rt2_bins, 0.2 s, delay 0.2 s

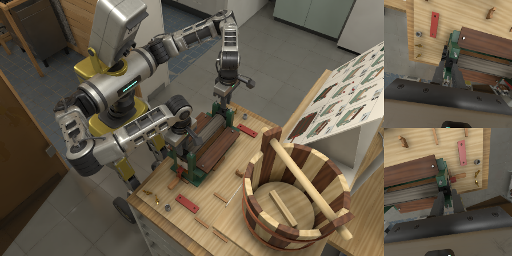R 425 -59 1107, 1 0 -100, 4 -100 0, 19. L 415 208 1107, 0 1 -100, 4 -100 -1, 19. Base. Camera 819 -457 1932, -41 47 -79, 77 64 -2

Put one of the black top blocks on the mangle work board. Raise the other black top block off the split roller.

0 128 128 128 128 128 128 210 128 128 128 128 128 128 210 128 128 128
